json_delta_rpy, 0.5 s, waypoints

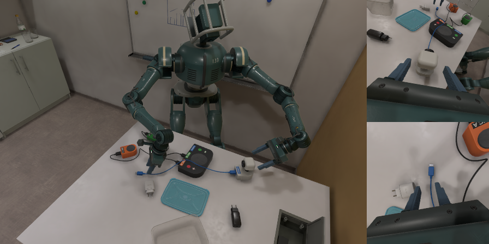R 572 -296 59, 4 -38 -93, -99 -10 -1, 36. L 586 212 110, -1 -79 -62, -100 1 0, 82. Base. Camera 1249 -203 907, -76 7 -64, 7 100 3

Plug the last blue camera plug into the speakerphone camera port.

{"right": {"position": {"x": -3.0, "y": -25.0, "z": -4.0}, "rotation": {"roll": 0.3, "pitch": 0.2, "yaw": -12.8}}, "base": {"forward": 0.0, "left": -0.1, "turn_left": 0.0}}
